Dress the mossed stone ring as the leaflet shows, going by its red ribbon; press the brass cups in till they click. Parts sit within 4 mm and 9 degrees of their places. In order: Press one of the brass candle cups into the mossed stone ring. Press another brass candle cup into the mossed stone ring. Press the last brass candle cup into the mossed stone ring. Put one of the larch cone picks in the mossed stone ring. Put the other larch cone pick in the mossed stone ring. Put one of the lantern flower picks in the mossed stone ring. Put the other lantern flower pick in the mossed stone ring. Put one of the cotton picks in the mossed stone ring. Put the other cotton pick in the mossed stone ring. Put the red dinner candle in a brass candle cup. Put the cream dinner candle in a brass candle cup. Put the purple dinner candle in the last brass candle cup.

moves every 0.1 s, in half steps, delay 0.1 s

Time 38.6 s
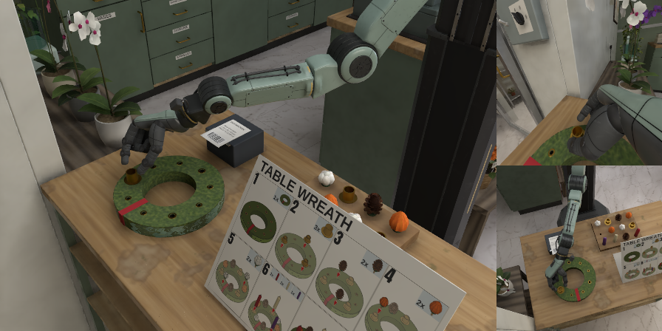C538 R431680486456574449424499564023t519526649i519586650m508552584r487548575e564633521

R572468488503502497500m500500503r500500504
R587474486503502497500m500500503
R597478486503502495500
R601480485503502495500m500501502
R603482484503502495500m499501502
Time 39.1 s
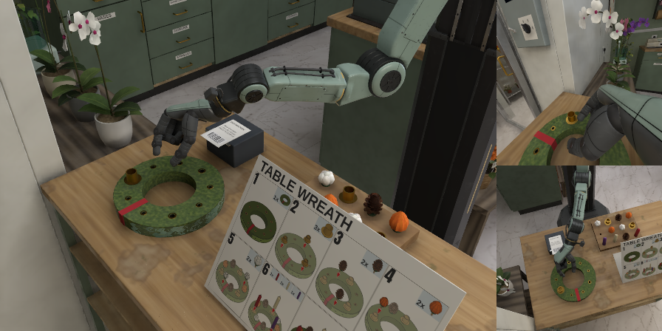C538 R455672482457577453425499566024t519526649i519587650m508552588r487548579e584644523

R603486484503502495500
R603486484505500496500
R604488485505500493500
R604490485505502493500
R603490484503502495500
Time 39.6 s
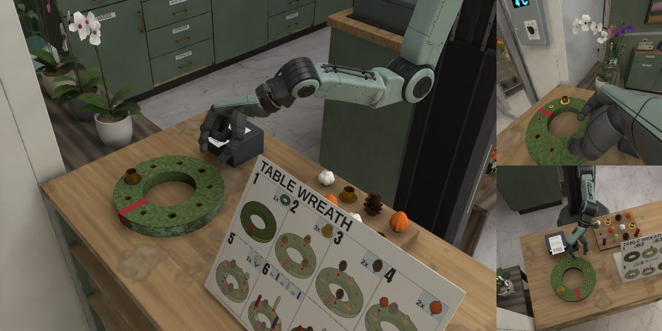C538 R484668478459581457427499568024t519526649i520587650m508552589r487548579e603649527

R603492484503502495500
R602494487505502493500
R604494485505502493500
R603494484503502495500
R603496484503502495500
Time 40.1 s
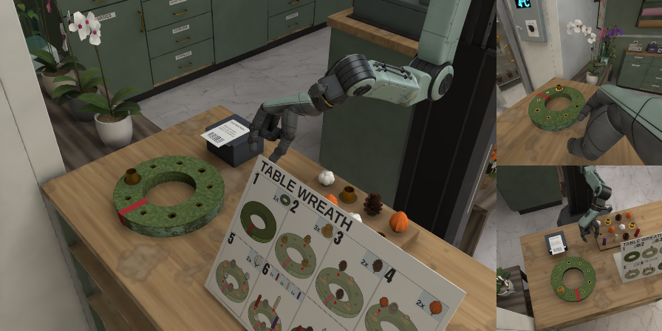C538 R513665474462584461429500570024t519526649i520587650m508552589r487548579e617651534

R604498485505500493500
R604500485505500493500
R604500485505502493500
R601502485505502493500
R594506486503502495500
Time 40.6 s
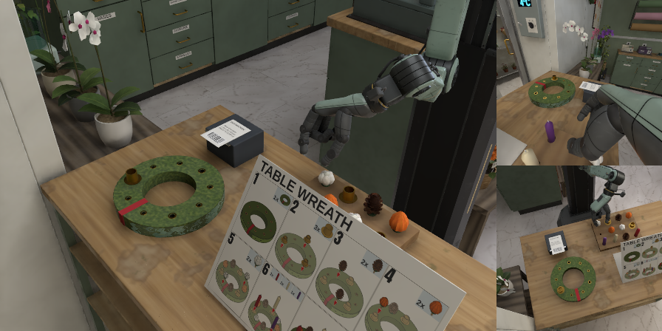C538 R542665471464587466430499572024t519526649i520587650m508552589r487548579e622651542

R582508487503502495500
R566512490503500495500
R548516492
R527514496502500496500
hold
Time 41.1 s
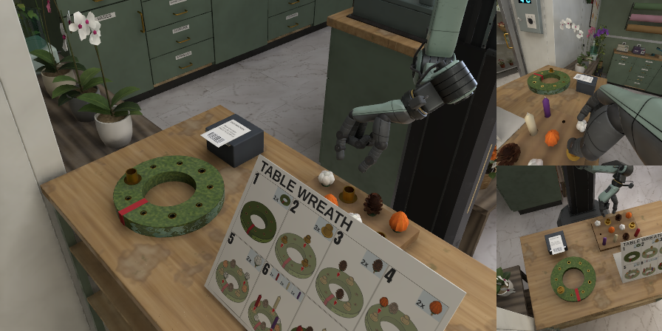C538 R558668469466588469431499573024t519526649i520587650m508552589r487548579e621651545

hold
R499500498
hold
hold
R500520500
R500542500
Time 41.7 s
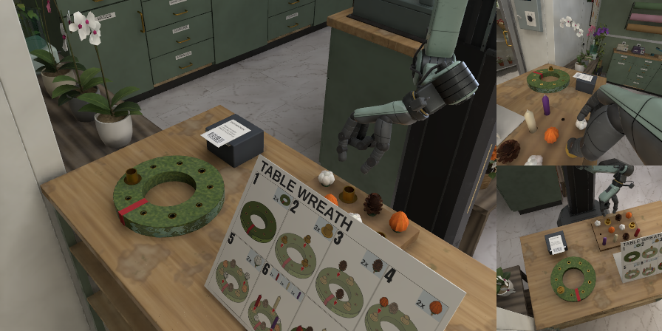C538 R558668468466589469431500573024t519526649i520587650m508552589r487548579e622651545

R500558500
R500564500
R501562502
R501554502
R500542500
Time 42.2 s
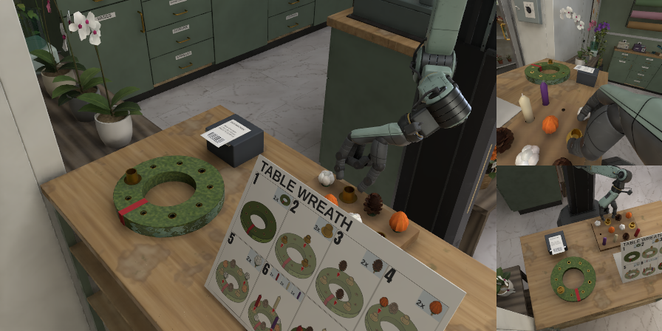C538 R558685468466589469431500573024t519526649i520587650m508552589r487548579e623650549

R500530500
R501516502
hold
hold
hold
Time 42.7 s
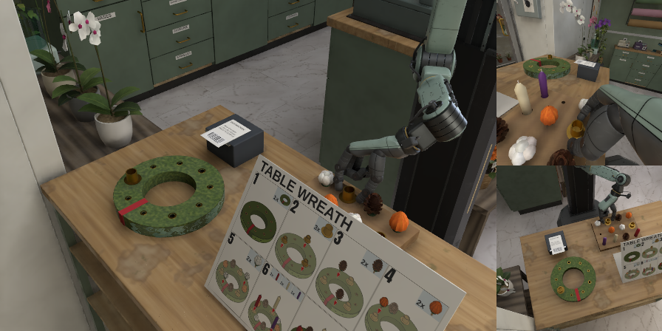C538 R559690469466589469431500573024t519526649i520587650m508552589r487548579e623650550

Rt500503500i500495500
Rt500505500i500494500
Ri500494500
Rt500504500i501493500
Rt500504500i501493500
Ri501493500
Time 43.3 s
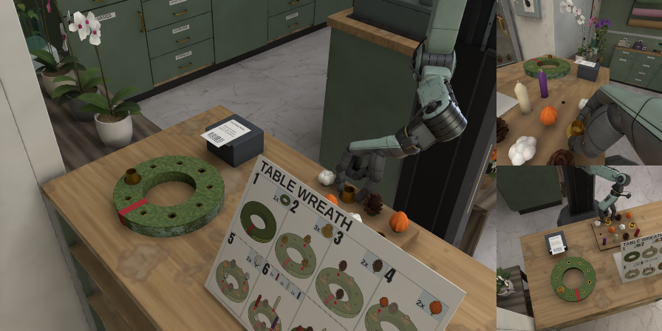C538 R559690469466589469431500573015t519532649i520579651m508552589r487548579e623650550

Rt500501500i500498499
Rt501503499i501494498m500500499
Rt501507498i501491497m500500497r500500497
Rt501510498i501488497m501500496r500500496
R499492498m501500496
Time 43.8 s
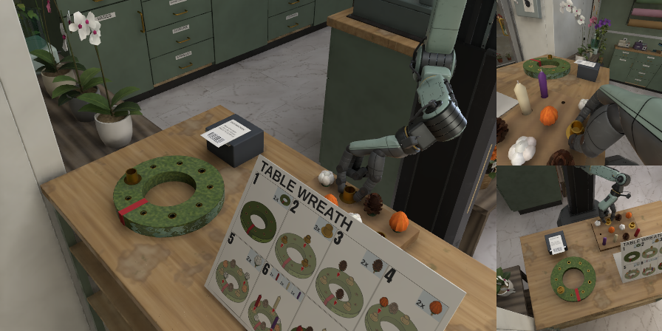C538 R558690469466589469431500573012t519533648i521577650m508553588r487549578e623650550

R499478498m500500496r500500497
R499462498m500500496r500500497
R496446498m500500496r500500497
R482436497i502491497m500500496r500501497
R461432493m500500496r500501497
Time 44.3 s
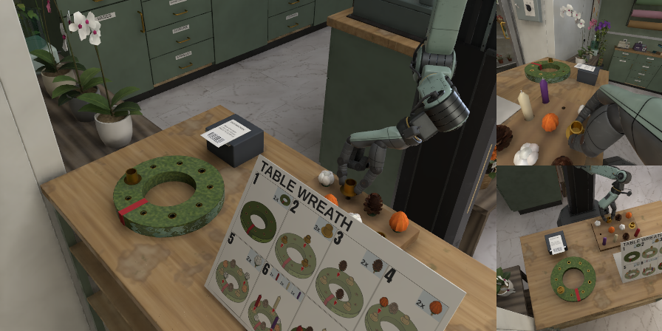C538 R557680468467589468431500573012t520533649i521575650m508553581r487549572e622651547

R441434491500498500500
R426440488i501491498m500501497r500501497
R417450487
R410460488
R406470486500498503500r499501499
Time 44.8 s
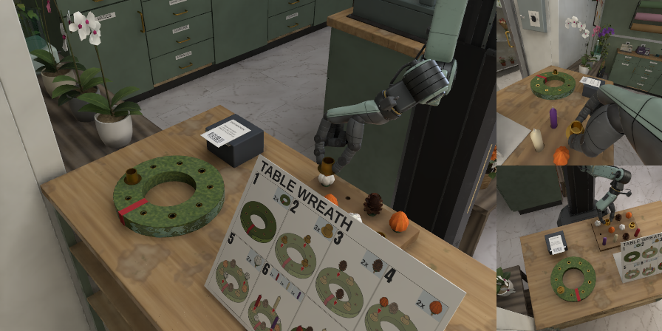C538 R539664465468589468430501572013t520533649i521576650m508554576r487550568e617651532

R403476486
R403482486
R402486484500498500500
R401492482
R402498484
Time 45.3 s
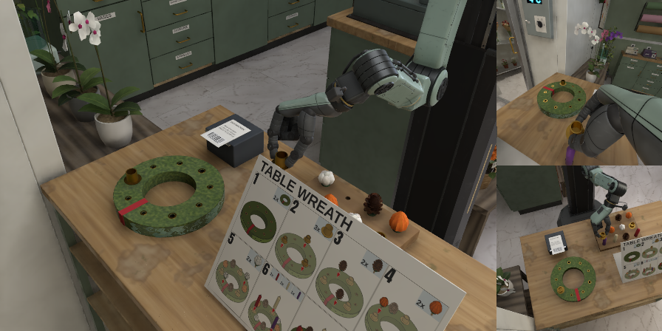C538 R512659461469589467429501570013t520533649i521576650m508554576r486551567e603648518

R401502485500498503500
R401506485
R403512486
R405518484
R405526484500498503500
